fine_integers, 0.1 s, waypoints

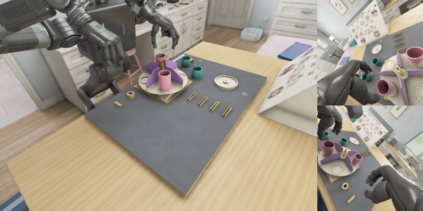R 367 -204 1077, 0 0 -100, 91 41 1, 15, tips 15 32 124, 24 62 125, 7 62 126, -10 41 66, -21 39 59. L 366 72 1047, -2 6 -100, -83 -55 -1, 67, tips 15 -5 124, 24 -87 126, 6 -87 126, -10 -40 62, -22 -40 55. Base. Camera 839 -500 1341, -51 55 -66, 76 65 -5
36708,-20376,107720,17003,26397,76,1544,1493,3177,12440,2390,6214,12535,667,6228,12552,-951,4055,6572,-2126,3948,5905,36645,7188,104684,-27319,14661,697,6671,1505,-547,12440,2368,-8696,12573,585,-8740,12552,-992,-4017,6166,-2164,-4004,5490,0,0,0

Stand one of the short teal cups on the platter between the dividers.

36808,-20242,107746,17081,26288,-8,1508,1499,3145,12443,2389,6220,12534,665,6235,12550,-952,4058,6587,-2078,3965,5819,37119,9425,104361,-25758,17339,497,6809,1481,-542,12434,2364,-8782,12568,582,-8844,12547,-1001,-4024,6225,-2108,-3873,5644,-37,4,1
